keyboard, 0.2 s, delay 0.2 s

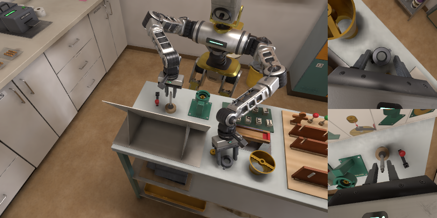R 20 714 668, 0 100 0, -96 0 28, 26. L 256 803 364, 12 89 -43, -96 0 -27, 66. Base. Camera 1713, -2 78 63, 100 2 0

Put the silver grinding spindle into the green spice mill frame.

R> f3
